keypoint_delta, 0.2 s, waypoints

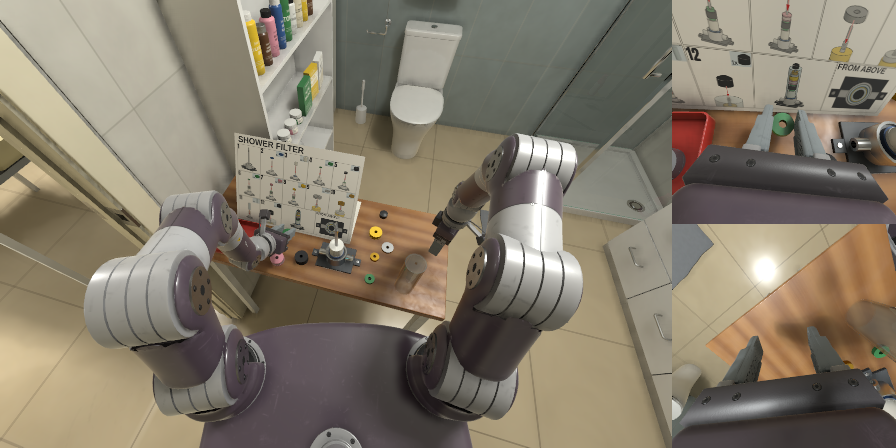R 319 727 418, 0 100 0, -64 0 -77, 64. L -163 758 482, 30 62 73, 92 0 -39, 31. Base. Head 0 56. Camera 818, 0 83 56, 100 0 0

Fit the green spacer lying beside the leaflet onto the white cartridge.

R501500500499500500499501500 L534422487515498485540498488 E501495
